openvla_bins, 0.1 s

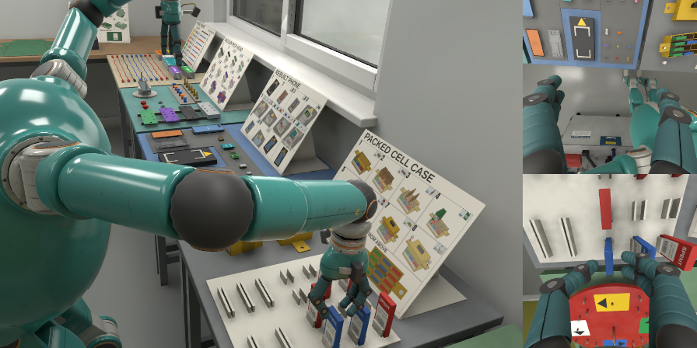R 141 252 818, -4 89 46, 93 -14 35, 32, tips 0 -25 146, 12 24 147, -12 24 147. L -253 -341 1250, -4 89 46, 38 44 -81, 126, tips 0 75 145, 12 -74 147, -12 -74 147. Base. Camera 696, 5 -88 -46

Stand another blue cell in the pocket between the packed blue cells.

128 129 129 128 128 128 43 128 129 128 128 127 128 128 127 128 128 128 128 128 128 128 255 128 128 128 128 128 128 128 128 128 128 128 128
